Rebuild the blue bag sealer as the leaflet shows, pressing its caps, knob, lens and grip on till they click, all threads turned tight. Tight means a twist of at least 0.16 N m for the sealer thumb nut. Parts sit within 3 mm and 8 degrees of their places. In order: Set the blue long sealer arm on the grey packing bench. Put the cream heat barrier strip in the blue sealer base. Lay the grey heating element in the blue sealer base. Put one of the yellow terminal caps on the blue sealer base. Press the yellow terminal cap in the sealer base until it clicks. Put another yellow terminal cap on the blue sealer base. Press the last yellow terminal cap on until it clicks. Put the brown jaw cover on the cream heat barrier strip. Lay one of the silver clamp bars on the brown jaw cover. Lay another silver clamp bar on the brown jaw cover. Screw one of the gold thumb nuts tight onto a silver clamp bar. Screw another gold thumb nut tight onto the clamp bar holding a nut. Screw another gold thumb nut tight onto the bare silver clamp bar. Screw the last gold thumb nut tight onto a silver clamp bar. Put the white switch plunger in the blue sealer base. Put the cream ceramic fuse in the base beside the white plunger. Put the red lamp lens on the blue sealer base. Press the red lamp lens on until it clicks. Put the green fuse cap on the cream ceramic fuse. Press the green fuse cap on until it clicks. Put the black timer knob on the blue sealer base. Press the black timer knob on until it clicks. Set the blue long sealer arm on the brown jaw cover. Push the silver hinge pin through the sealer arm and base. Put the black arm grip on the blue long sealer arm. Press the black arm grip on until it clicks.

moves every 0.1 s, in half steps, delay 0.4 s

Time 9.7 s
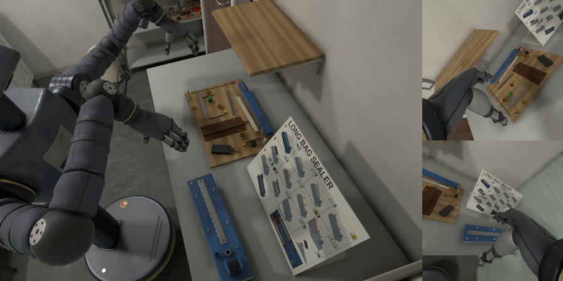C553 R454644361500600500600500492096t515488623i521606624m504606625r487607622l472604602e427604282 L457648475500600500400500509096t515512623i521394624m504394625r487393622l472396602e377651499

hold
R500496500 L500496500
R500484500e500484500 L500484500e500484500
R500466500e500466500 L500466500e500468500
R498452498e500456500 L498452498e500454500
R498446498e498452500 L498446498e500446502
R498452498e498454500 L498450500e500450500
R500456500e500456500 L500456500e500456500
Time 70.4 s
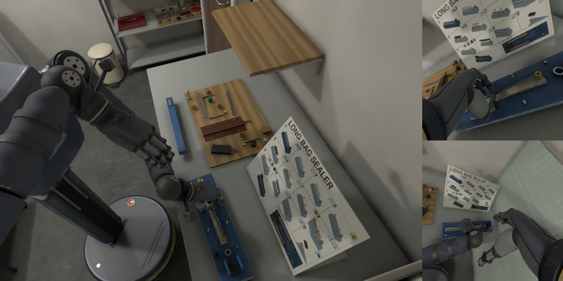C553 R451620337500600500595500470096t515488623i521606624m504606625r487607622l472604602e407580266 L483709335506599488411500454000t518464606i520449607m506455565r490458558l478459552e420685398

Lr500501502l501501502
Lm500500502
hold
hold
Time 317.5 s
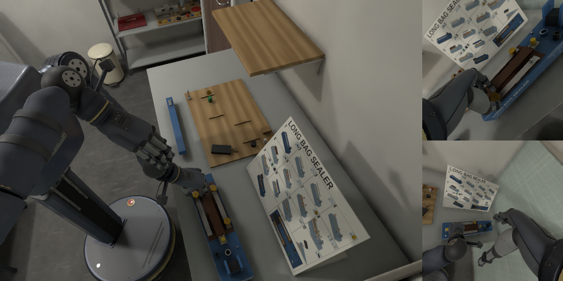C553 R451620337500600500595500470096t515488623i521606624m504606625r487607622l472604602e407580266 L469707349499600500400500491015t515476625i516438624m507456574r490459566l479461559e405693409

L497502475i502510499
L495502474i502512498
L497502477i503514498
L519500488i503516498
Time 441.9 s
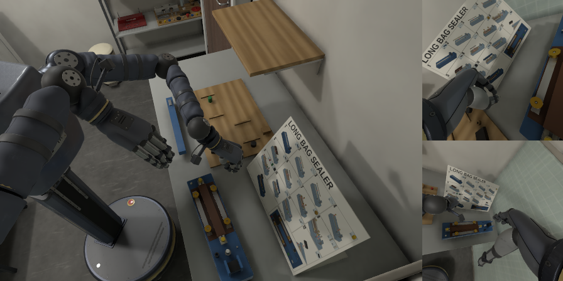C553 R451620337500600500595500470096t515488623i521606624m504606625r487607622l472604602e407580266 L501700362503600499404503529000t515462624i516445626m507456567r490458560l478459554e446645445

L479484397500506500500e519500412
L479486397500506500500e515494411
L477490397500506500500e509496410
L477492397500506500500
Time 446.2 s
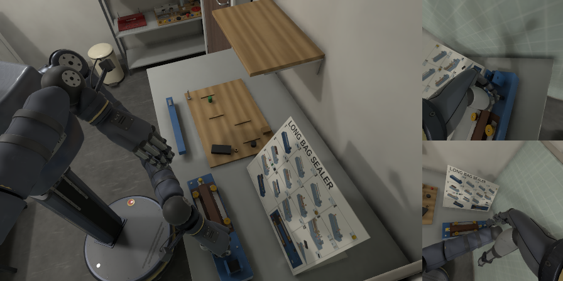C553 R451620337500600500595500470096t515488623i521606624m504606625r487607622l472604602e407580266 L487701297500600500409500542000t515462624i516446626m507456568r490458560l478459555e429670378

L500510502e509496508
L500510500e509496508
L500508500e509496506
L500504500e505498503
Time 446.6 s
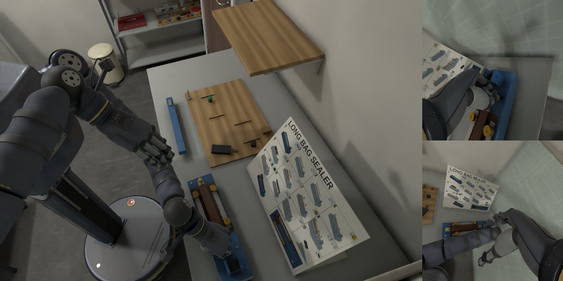C553 R451620337500600500595500470096t515488623i521606624m504606625r487607622l472604602e407580266 L487703297500600500409500542000t515462624i516446626m507456568r490458560l478459555e431669380

Le502498500
hold
hold
hold
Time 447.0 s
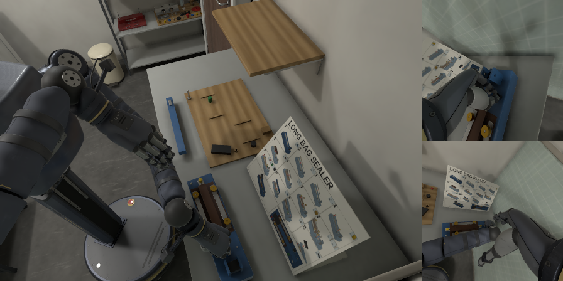C553 R451620337500600500595500470096t515488623i521606624m504606625r487607622l472604602e407580266 L487705297500600500409500542000t515462624i516446626m507456568r490458560l478459555e432669381

L500498500t501497499i501503499
Lt500501500i500501500e511494504
L500496500t500501500i500498500
L500494500t500503500i499497500e513490507
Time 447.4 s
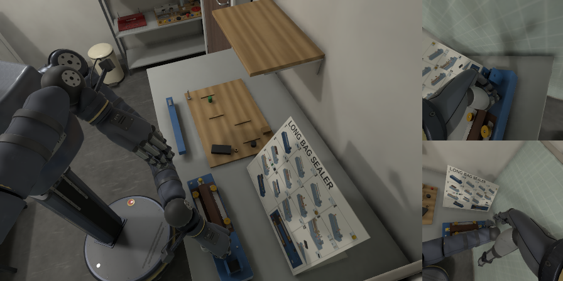C553 R451620337500600500595500470096t515488623i521606624m504606625r487607622l472604602e407580266 L487705297500600500409500542000t515462624i516446626m507456568r490458560l478459555e432669381

L498484500t500503500i499496500e515486505
L499476504t500507500i499491500m500500502r500500502l500501501e519482508
L504470519500498500500t500510500i499489499l501501503e522484521
L512466539502496502500t500507500m500500502r500500502l501502503e524490532
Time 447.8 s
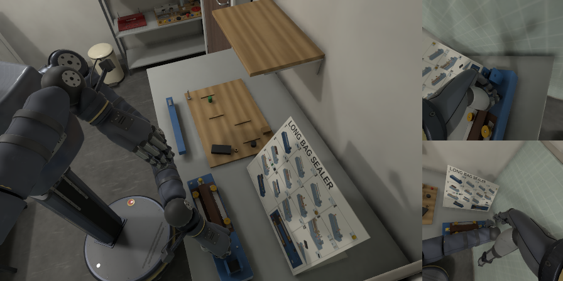C553 R451620337500600500595500470096t515488623i521606624m504606625r487607622l472604602e407580266 L487704297500600500409500542000t515464625i516444626m507456568r490458560l478459555e434667382

L517474565502492502500t500504500m500500502r500500502l501501503e518502549
L522486589502488502500r500500502l500500502e512512566
L523494603502486502500m499500502r500500502e508516577
L522498607502484502500m499500502l500500501e505516581
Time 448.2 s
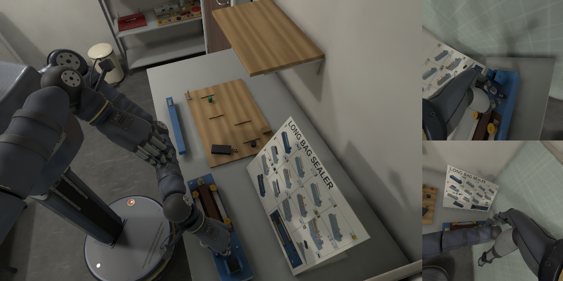C553 R451620337500600500595500470096t515488623i521606624m504606625r487607622l472604602e407580266 L488698301499600500409499541014t515474625i515433625m507456570r490459562l479461557e439664386

L524498607500484502500r500501501e496520577
L524500607500486502500m500500502r500501501e488520573
L526500608502486502500r500501501e490512574
L526502608502484502500e492504574
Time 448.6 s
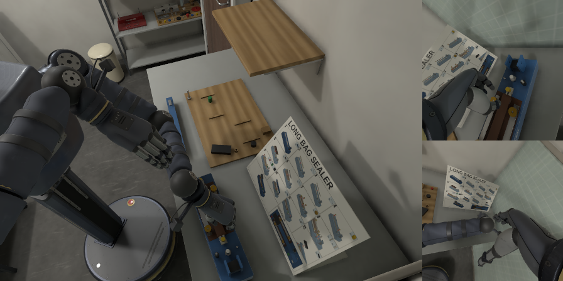C553 R451620337500600500595500470096t515488623i521606624m504606625r487607622l472604602e407580266 L492696321498600501405498531016t515475625i515431625m506456572r490459564l478461559e441667402

L528502608502484502500e492500574
L530502607502486500500e491496572
L533502605500486500500e489492569
L535504604500486500500
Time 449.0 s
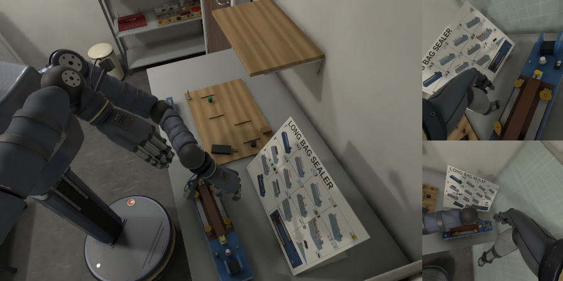C553 R451620337500600500595500470096t515488623i521606624m504606625r487607622l472604602e407580266 L498696345497600500402497520016t515475625i515431625m506456574r490460566l478461559e439670418

L537504602500486500500
L542506601502486500500
L548508600500488500500
L553512597500488500500
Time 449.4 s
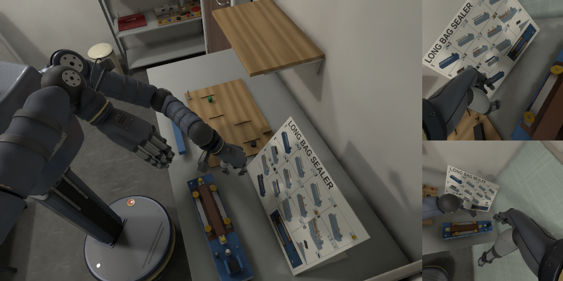C553 R451620337500600500595500470096t515488623i521606624m504606625r487607622l472604602e407580266 L505697367496600500401496510016t515475625i515431625m506456574r490460566l479461559e436669433

L556516592500488500500
L561518587500490500500
L569524580500492498500
L575530571500492498500
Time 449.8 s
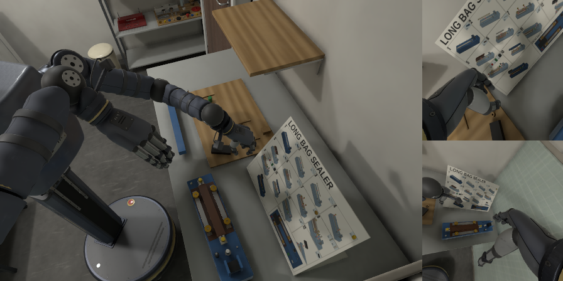C553 R451620337500600500595500470096t515488623i521606624m504606625r487607622l472604602e407580266 L513698386496600500400496502016t515475625i515431625m506456574r490460566l479461559e434667441

L579538562500494498500
L577544549501496496500
L566546535501496494500
L551546521
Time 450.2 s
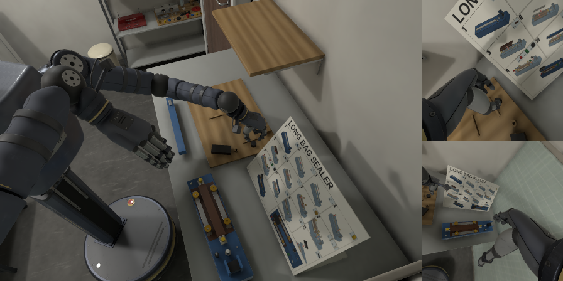C553 R451620337500600500595500470096t515488623i521606624m504606625r487607622l472604602e407580266 L529704406496600499400496494016t515475625i515431625m506456574r490460566l479461559e436663444

L534538511503500495500
L520530504
L508516500501500496500
hold
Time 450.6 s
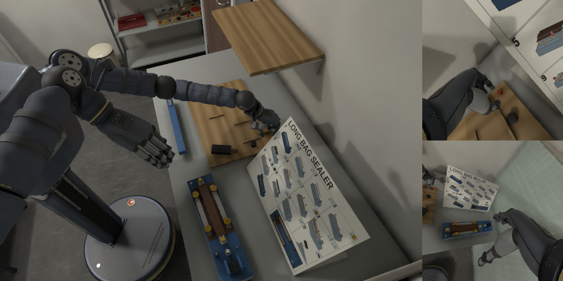C553 R451620337500600500595500470096t515488623i521606624m504606625r487607622l472604602e407580266 L544713415498600499400498491016t515475625i515431625m506456574r490460566l479461559e443659435

hold
hold
hold
L500506498
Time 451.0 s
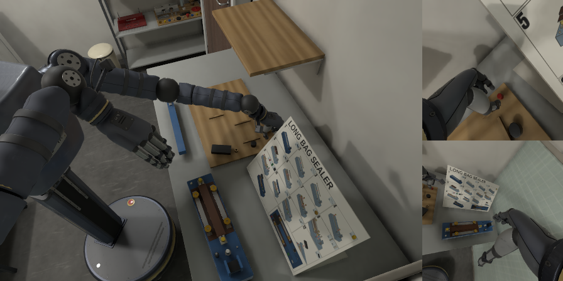C553 R451620337500600500595500470096t515488623i521606624m504606625r487607622l472604602e407580266 L546717416500600500400500491016t515475625i515431625m506456574r490460566l479461559e444659432

L500514498
L500522498
L500526498
L500522498
L500514498
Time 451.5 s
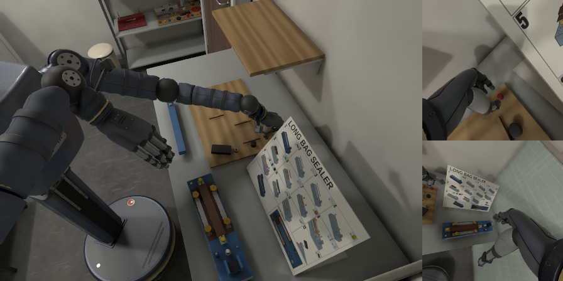C553 R451620337500600500595500470096t515488623i521606624m504606625r487607622l472604602e407580266 L546718415500600500400500491016t515475625i515431625m506456574r490460566l479461559e444659431

hold
hold
hold
Lt500494500i500504500
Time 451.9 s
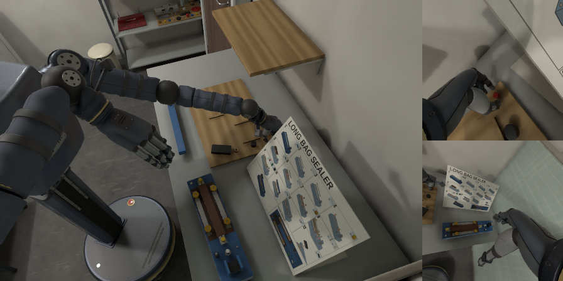C553 R451620337500600500595500470096t515488623i521606624m504606625r487607622l472604602e407580266 L547723415500600500400500491016t515475625i515431625m506456574r490460566l479461559e445659428

hold
L500500500t500495500i500505500
Lt500495500i500505500
Lt500495500i500505500
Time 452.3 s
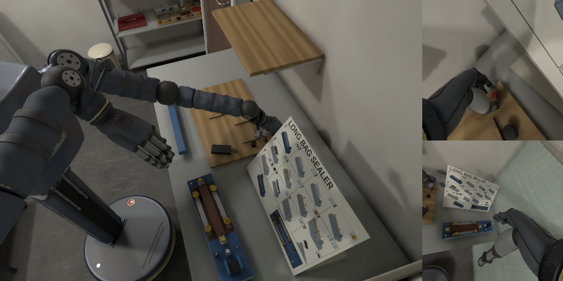C553 R451620337500600500595500470096t515488623i521606624m504606625r487607622l472604602e407580266 L547724415500600500400500491015t515474625i515432625m506456574r490460566l479461559e445659428

L500500500t500495500i501505500
Lt500499500i500501500
Lt500495498i501505498m500500499
Lt501491497i501509497m500500497r500500497l501500498
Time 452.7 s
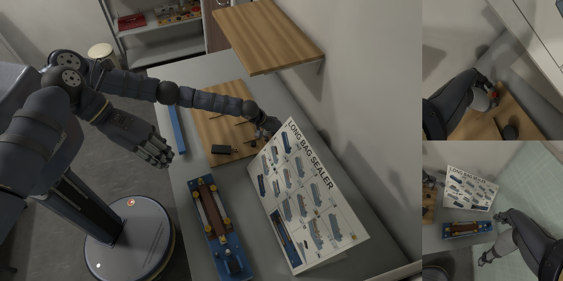C553 R451620337500600500595500470096t515488623i521606624m504606625r487607622l472604602e407580266 L547724415500600500400500491006t515467625i515437625m506456574r490460566l479461559e445659428

Lt501488496i502511496
Lm500500497r500500497l501499497
Lm500500497r500500497
Li501510497m500500497l501500498
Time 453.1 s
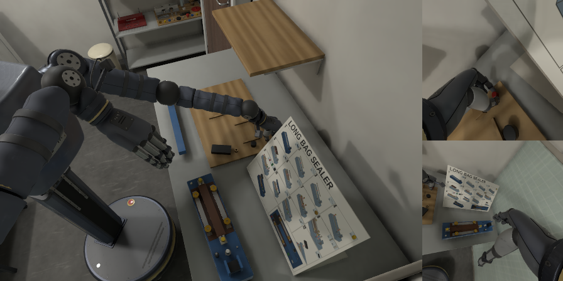C553 R451620337500600500595500470096t515488623i521606624m504606625r487607622l472604602e407580266 L547724415500600500400500491004t515466625i516439625m506456574r490460566l479461559e445659428

Lm500500497r500500497l500500498
hold
L500494500m500500497r500499497l500500498
L498484500500500502500
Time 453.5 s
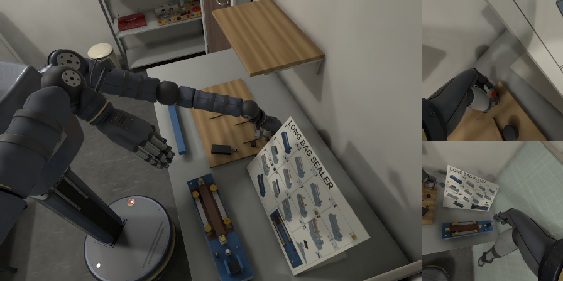C553 R451620337500600500595500470096t515488623i521606624m504606625r487607622l472604602e407580266 L547724415500600500400500491003t515465624i516440625m506456569r490460561l479460556e445659428

L493470496500502502500m500500497r500499498l500499498
L481458492499506504500
L463454480499510504500m500499498r499499499e479506549
L441454469499516504500e471512561
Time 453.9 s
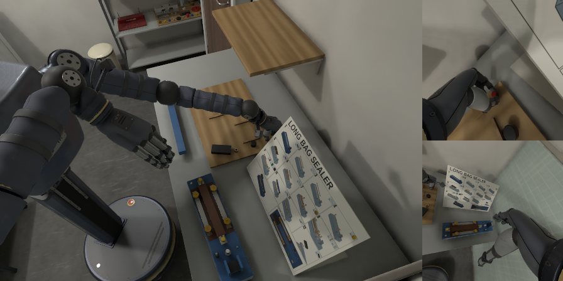C553 R451620337500600500595500470096t515488623i521606624m504606625r487607622l472604602e407580266 L547722415500600500400500491003t515465624i516439625m506456566r490459558l479460553e445659429

L423460457499522504500r500499499l500499499e461520559
L412466451499524504500e460520553
L409472446499524504500e461514547
L410476444500524502500
